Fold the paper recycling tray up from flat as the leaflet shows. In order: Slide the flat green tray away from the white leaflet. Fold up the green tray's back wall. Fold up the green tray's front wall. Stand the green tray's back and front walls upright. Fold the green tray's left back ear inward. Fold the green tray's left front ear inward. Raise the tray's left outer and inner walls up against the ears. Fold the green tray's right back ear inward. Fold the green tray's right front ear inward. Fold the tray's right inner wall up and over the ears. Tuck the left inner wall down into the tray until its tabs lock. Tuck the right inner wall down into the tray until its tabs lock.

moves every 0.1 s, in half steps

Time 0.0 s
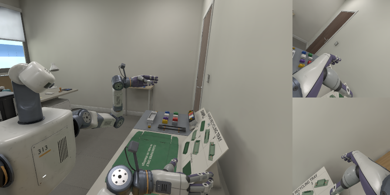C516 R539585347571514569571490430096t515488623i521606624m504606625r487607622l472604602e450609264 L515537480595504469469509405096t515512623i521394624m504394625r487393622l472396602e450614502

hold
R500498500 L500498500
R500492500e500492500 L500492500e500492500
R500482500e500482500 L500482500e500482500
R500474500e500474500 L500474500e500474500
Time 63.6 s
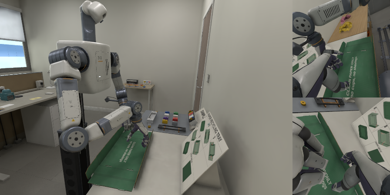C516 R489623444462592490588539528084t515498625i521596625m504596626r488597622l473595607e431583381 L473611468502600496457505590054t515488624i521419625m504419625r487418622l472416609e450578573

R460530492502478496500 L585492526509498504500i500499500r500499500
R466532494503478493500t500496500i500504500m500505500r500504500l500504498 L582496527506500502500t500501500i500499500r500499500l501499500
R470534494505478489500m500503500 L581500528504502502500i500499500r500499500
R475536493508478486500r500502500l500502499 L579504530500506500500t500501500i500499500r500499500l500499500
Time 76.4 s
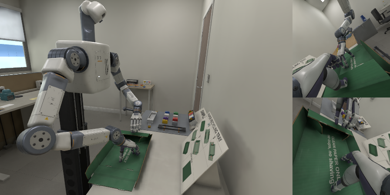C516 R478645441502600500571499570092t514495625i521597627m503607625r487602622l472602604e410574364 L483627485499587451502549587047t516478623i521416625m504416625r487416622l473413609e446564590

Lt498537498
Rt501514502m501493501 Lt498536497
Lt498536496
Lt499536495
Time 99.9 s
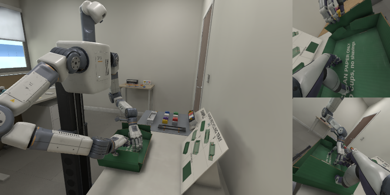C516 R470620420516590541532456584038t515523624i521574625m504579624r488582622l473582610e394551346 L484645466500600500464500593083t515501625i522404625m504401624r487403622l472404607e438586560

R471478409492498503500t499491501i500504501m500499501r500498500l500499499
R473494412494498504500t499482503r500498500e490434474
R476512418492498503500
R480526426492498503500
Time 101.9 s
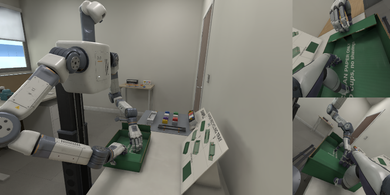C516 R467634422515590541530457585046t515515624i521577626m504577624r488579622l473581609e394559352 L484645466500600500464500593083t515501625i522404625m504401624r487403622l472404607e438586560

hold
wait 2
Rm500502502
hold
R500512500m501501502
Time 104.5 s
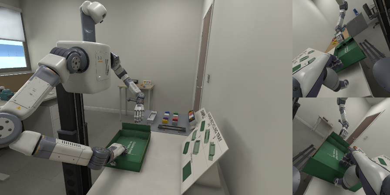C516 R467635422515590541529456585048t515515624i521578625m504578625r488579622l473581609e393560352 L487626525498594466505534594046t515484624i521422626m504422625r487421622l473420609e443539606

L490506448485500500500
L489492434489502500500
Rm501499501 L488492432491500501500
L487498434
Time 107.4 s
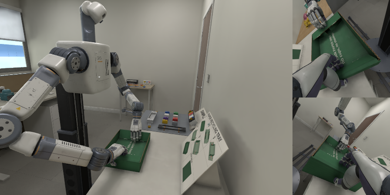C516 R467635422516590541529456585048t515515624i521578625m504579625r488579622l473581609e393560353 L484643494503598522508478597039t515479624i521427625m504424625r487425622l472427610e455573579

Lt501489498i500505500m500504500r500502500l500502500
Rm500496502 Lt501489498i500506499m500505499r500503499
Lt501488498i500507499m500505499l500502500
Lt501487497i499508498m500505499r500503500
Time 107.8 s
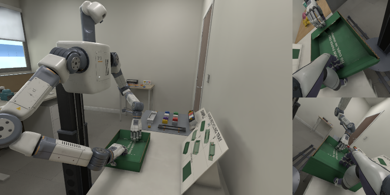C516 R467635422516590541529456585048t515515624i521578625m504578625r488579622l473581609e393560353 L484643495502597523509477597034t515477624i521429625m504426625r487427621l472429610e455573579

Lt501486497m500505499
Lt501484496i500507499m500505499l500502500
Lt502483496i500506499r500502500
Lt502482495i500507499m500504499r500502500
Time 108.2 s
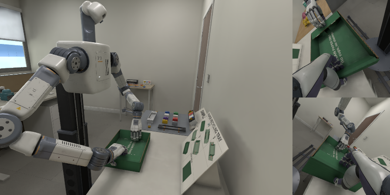C516 R467635422516590541529456585048t515515624i521578625m504578625r488579622l473581609e393560353 L484643495502597523509476597029t515475624i521432625m504430625r487429622l472431610e455573579

Lt502481495i500507498m500504499r500503499l500501500
Lt502480494i500508498m500504499l500502500
Lt502479494m500504499
Lt502478493i499508498m500504499
Lt502476493m500504499
Lt503475492i500509498
L500502496500500500500m500505499
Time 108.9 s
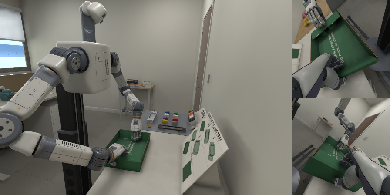C516 R467635422516590541529456585048t515515624i521578625m504578625r488579622l473581609e393560353 L484643495502597524509476597025t515473624i521434624m504431624r487431621l472433610e455573579

L502502496502500501500t503474491i500510497
L501502498504500500500t503473491i499511497r500502500
L501502498504500500500t503472490m501506498
Lt503471489i499512496
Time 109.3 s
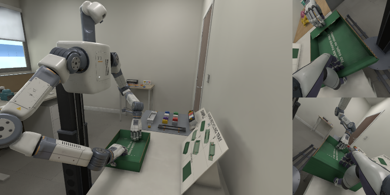C516 R467636422515590541529456585047t515515624i521578625m504578626r488579622l473581609e393560353 L484643495503597526508474596025t515473624i521434625m504432624r487431621l472433610e456573579

L501502498502500501500t504470489m500507498r501503500
Rm500498501 Lt504470488i500513496m500507498
Lt504469488
Rm500497500 Lt504468487i500514496r500504499
Lt504467486i499515495m500508497
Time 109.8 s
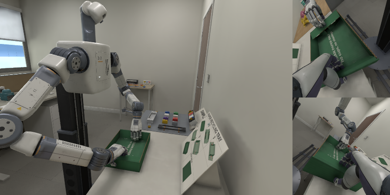C516 R467636422515590541529457585048t515515624i521578625m504579626r488579622l473581609e393561353 L485643496503597526509474596024t515472624i522435624m504432624r488431621l472433610e456573579

Rm500496499 L501502498504500502500
L501502498506500501500t504465485r500504499
L501502498t504465484i499516494m500509497
L501502498506498501500
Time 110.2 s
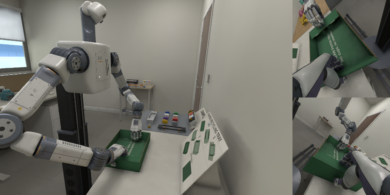C516 R467636422515590541529457585048t515515624i521578625m504579626r488579622l473581609e393561353 L485643496503596528509472596022t515470623i521435624m504433624r487432621l472433610e456574578

Rm501495500
hold
hold
Rm500495500
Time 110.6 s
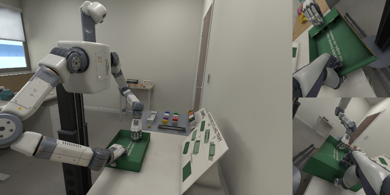C516 R467636422515590540530457585048t515515624i521578625m504578625r488579622l473581609e393561353 L485643496503596529508471595017t515467622i521437624m504434624r487433621l472433610e456574578

L500500496500500500500t504470486r500504499
Lt504469486i500518494m501511497l500504500
Rt500501500
L499500497502500501500i499518494m501511497r501504499
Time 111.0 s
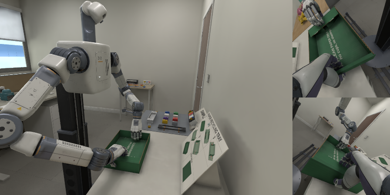C516 R467636422515590540530457585049t515514624i521578625m504578625r488579622l473581609e393560353 L485643496503596529509470595006t516460621i522440623m504437624r487436620l472437610e456574578

L500500496504500500500t502475488i499517494m500511496r500502500l500503500
Rt500503500m501496499 Lt502477490i499516494m500510496
Lt502479491i499514495m500509497
Rt500504500 Lt501481492i499511496m500507497
Lt501485494i499510497m500506498
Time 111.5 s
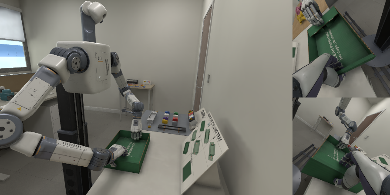C516 R467636422515590540530457585049t515514624i521578625m504578625r488579622l473581609e394560353 L485643496503595531509469595006t516461622i521441624m504438624r487437620l472439610e456574577

Rt500504500m500495500 L500502500498500499500t501484494
L501500503488500502500t503474487i499515493m501509496r500502500
Rt500505500 L501500507477500503500t503472486i499516493
L500500511468500504500t503470485i499518492m501511495r501502500l501503500
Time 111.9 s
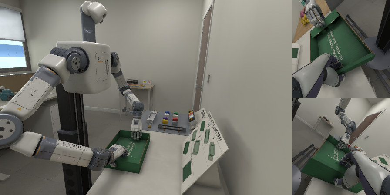C516 R467636422515590540530457585049t515515624i521578625m504579625r488579622l473581609e393560353 L485643496502597526509474596006t516461622i521442624m504439624r487437620l472439610e456572580

L500500511466500503500t503471486r501503499l501504499
L502500512466500503500i499519492
Rm500494499 L504500511468498504500t503473486m500512495r500504499l501506498
Rt500505499m500493499 L505500509478498501500
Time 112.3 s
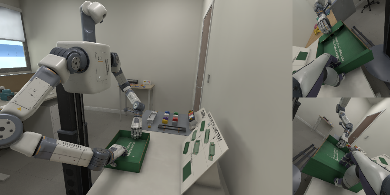C516 R467636422515590540530457585048t515516625i521578625m504579626r488579622l473581609e394561353 L484643497499600500510500600004t516459622i523442625m505439624r488437621l472437610e454565588

hold
Rm500492499
Rt501504500
Rt501503500 Lt502474487r500505498
Rm500491498 L503504499510498498500
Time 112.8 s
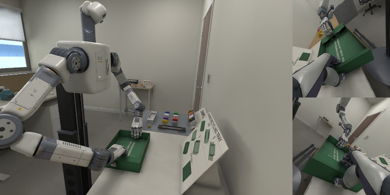C516 R467636422515590540529457585048t515516624i521578625m504580626r488579622l473581609e394561353 L485643498499600496510505599004t516459622i523442625m504440625r488438621l472437610e454564589

L502508496521498496500
Rm500490498 L500510496527498492500
L502514496529498493500
L501518498527498494500
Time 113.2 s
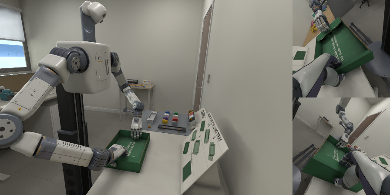C516 R467636422515590540529457585048t514516624i521578625m504579625r488579622l473581609e394561353 L485644497503599511510488599004t516461622i523443624m504441624r488439620l472440609e455568585

Rm501490498 L502520501524498495500t502477490i497515494m500508497r500502500l501503499
Rt502503500 Lt501490496i499505498m500502499r500500501l501500500
Rm501489498 L504516506504498500500t500499500i501498501m500498501r500498501l500497501
L503512508497498501500t501501499i501495501m500495501r500496500l500496501
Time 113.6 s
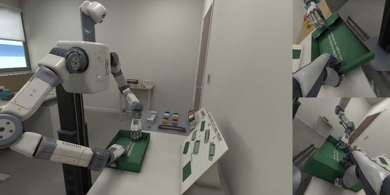C516 R467636422515590540529457585048t515516624i521578625m504579625r488579622l473581609e394561353 L485645497505598520509479597006t515463623i523444624m504441623r488439621l473441609e455571582

L503504508495498502500t501498499i500498501m500498501r500498500l499498500
L501500507493500501500t500500499i500496501m500497500r500497500l499497500
L502492505491500501500t500505500i501493501m500495500r500495500l499493500
Rm500489498 L501470507486502503500t500514501i500486500m500489500r500490501l500488500
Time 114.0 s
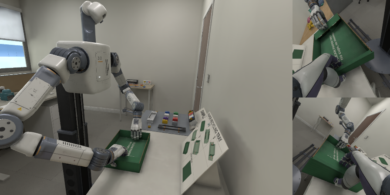C516 R467636422515590540529457585048t515516624i521578625m504578625r488579622l473581609e394561353 L485644497504599516509484598010t516464622i523440625m504437624r488436621l472437609e454569584

L501442507481504505500t500509502i499490501m500494501r500496501l500493500
L499430513479506504500t500511502i498491501m500493501r500494501l500492500
L495434517479506504500r500496500l500495500
L492456525478506506500t500505500i498498500
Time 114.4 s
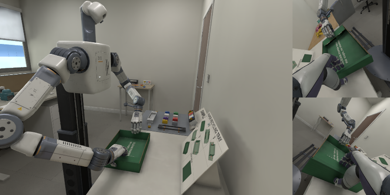C516 R467636422515590540529457585048t515515624i521578625m504578625r488579622l473581609e394561353 L485633499502600502512498599034t515477624i522427626m504428625r487428622l472426610e456559593

L491482531478506506500
L496508524485504504500
L500522511t500501500
L499528502
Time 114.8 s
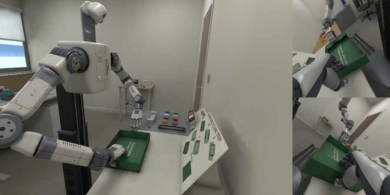C516 R467636422515590540529457585048t515515624i521578625m504578625r488579622l473581609e394561353 L483631504498599489515511598039t515480624i521426626m504426625r487425621l472423610e456552597

L499526502
Rt501505499 L501532509m500498502
L502536512
L502538512m499497504
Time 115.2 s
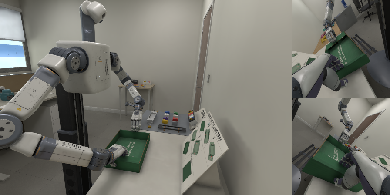C516 R467636422515590540529457585047t515516624i521578625m504578625r488579622l473581609e394561353 L483632503499599487515514598039t515481624i521426625m505427622r487425621l472423610e455553597

L501540513i501499500
Rt501505500m501490497
Lm499498506
Li500501500m499498507
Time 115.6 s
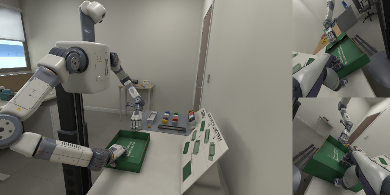C516 R467636422515590540529457585046t515516624i521578625m504577624r488579622l473581609e394561353 L483633503499599485516515598040t515481624i522424625m504428620r487425621l472423610e455553597

Lm499497508
Rm500491499 Li499502500
Rt501504500 Lm499496509
Rm500492500
R503504499m500493500 Li500502500
R503486497498500504500e506482485 L503528514m499495508
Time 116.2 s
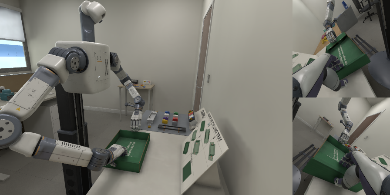C516 R467636422515590540529457585046t515516624i521578625m504576625r488579622l473581609e394561353 L483632503499599485516515598039t515481624i521425625m504429622r487425621l472423610e455553597

R503466493498498504500 L501518513i500502500m499495508
R503454482t501503500m500496500 L502518512m499494508
R499456471m500499500 Li501500500
R496464459t501501500m500502500 Li500499500m499494505
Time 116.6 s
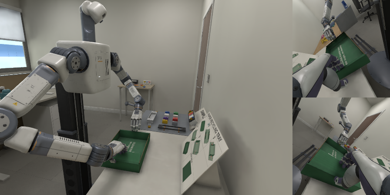C516 R466628419514591540529458586040t516519624i521578625m504570625r488579622l473581609e394553348 L483631503499599486516514598038t515481624i521427625m504428626r487425621l472423610e455552597

R494472454t500498500m500506501 Lm499493504
R496484468t499497500m500507501
Rt499497500 Lm499492504
R504500500 Lm499492503
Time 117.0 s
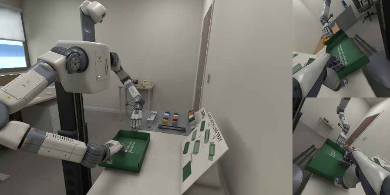C516 R465624412514591540529458586045t515517624i521578625m504576626r488579622l473581609e392548345 L483631503499599486516514598039t515481624i521426625m504428626r487425621l472423610e455552597

Lm499491503
R505502504
R508514523
R509528545500502500500 Lm499492504
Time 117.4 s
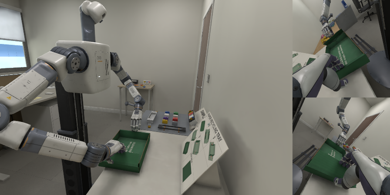C516 R466625414514591540529458586046t515516624i521577625m504578626r488579622l473581609e392549346 L483631504499599487516513598040t515481624i521426625m504426625r487425621l472423610e455552597

R510542557
R511548550t500498500i500502500m500502500r500502500l500502500e517548527
R515544530489498504500i500503500e529530513 Lm499491504
R519534511480496507500t500497500i500503500m500503500r500503500l500502500e540512498 L500522504
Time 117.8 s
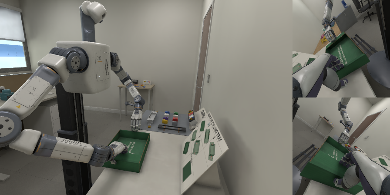C516 R467634423513592538530460587051t515513625i521579625m504579625r488580622l473582609e396558350 L483631504499599487516513598040t515481624i521426625m504426625r487425621l472423610e455552597

R522526501475496509500
R520524500475496509500t500502500i500499500m500500499r500497500l500497500 Lm500491504
R514520502475496509500t500507500i500497500m500497500r500493500l500494500
R510518502475498509500t500509499i500496500m500496500
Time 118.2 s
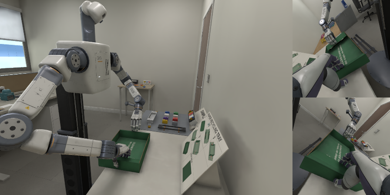C516 R470638423507597522528477593052t515514625i521580625m504581625r488578622l473580609e404559349 L483631504499599487516513598040t515481624i521426625m504425625r487425621l472423610e455552597

R504514500482500507500
R504508500492502503500t500507499i500497500m500497500r500499500l500498500
Ri500497500m500497500l500498500 Lm499492504
Rl500498500
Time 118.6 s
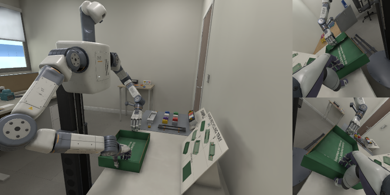C516 R471640423504599513529486595046t515517624i521577625m504579625r488576622l473577609e406559349 L483631504499599487515513598040t515481624i521426625m504425625r487425621l472423610e455552597

R502504501497500501500t500505500i500499500r500499500
R502508501487500505500
R502514501474500510500t500506500i500498500m500497500r500498500
R502516501464500513500
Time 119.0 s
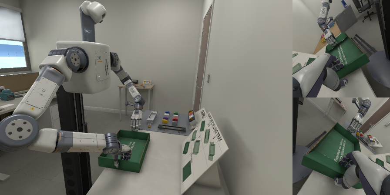C516 R471640423503600507529492595045t515518624i521576625m504578625r488575622l473575609e408560350 L483631504499599487515513598040t515481624i521426625m504425625r487425621l472423610e455552597

R503518499462500512500t500507499i500497499m500496499l500498500
R504516502467500510500i500497500m500497500r500498500l500497500
R504512502475500509500t500506499i500497500m500497500r500497499
R502508501484500506500t500506499l500498500
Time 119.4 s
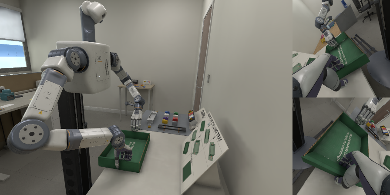C516 R471643422495598482529519594038t515521624i521573625m504574625r488573621l473573609e412566354 L483631504499599487515513598040t515481624i521426625m504425625r487425621l472423610e455552597

R501506498491500505500t500508499i499497499m500498500r500498500l500498500
Rt500509499i499496499m500498500
R501504498497500503500t500510498m500497500
R501504498t500511498i500496500m500497500r500498500l500499500
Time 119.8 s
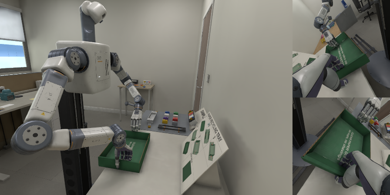C516 R471643422494597478529523593035t515522624i521571625m504573625r488572621l473571609e413567355 L483631504499599487515513598040t515481624i521426625m504425625r487425621l472423610e455552597

Rt500512498i500495500m500496500r500497499
Rt500513497i500495499m500496499l500498500
Rt500515497i500494499m500495499r500497500
Rt501516497i500494499m500495499l500498500
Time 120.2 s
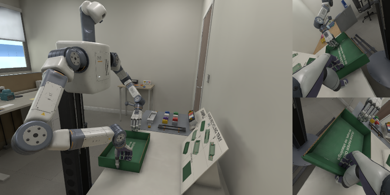C516 R471643421493597477529524593031t515524624i521569625m504571625r488570621l473569609e414567355 L483631504499599487515513598040t515481624i521426625m504426625r487425621l472423610e455552597

Rt501517496i500494499
Rt501518495i500494498m500495499r500497499l500498500
Rt501519495i500493498m500495499r500496499
R501502503499500502500t501520495
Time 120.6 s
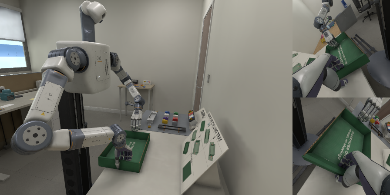C516 R471643421493597477529524593026t516526624i521565624m504568625r488568621l473567609e413567355 L483631503499599487515513598040t515481624i521426625m504426625r487425621l472423610e455552597

Rt501521494i500494499m500495499l500499500
Rt501522494i500493499
Rt501523492
Rt501524492i500492498m500494498r500496499
Rt502525492 Lm499491503
R502504501497500501500t502526491i499491497
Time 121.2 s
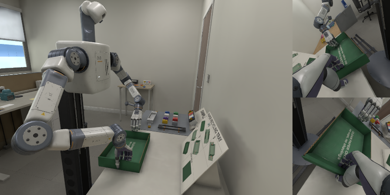C516 R471643421493597477529525593025t515527624i521565625m504568625r488568621l473566609e414567355 L483631504499599487515513598040t515481624i521426625m504426625r487425621l472423610e455552597

R501504498495500502500t502527490
R501504498494500504500t502528490i499490497m500493497
R501504498494500504500t502529489 Lm499492504
Rt502530489i500489497m500492497
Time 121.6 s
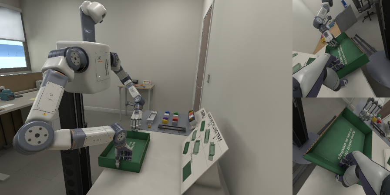C516 R470643421492596474528527592025t515527624i521565624m504568625r488568621l473566609e414568356 L483631504499599487515513598041t515481624i521426625m504425625r487425621l472423610e455552597

hold
Rt502532487i500488496m500491497 Lm499492505
hold
Rt503533487i499487496r500495499 Lm499492505
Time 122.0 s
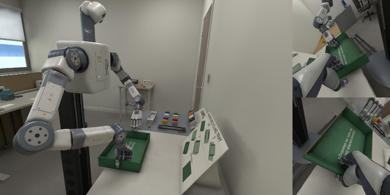C516 R470643421493596473528528592024t515528624i521565624m504568625r488568621l473566609e414568356 L483631504499599487515513598040t515481624i521426625m504425625r487425621l472423610e455552597

Rt503534486i499486496m500490497
hold
Rt503535484i500485495m500490496
R503504499497500503500
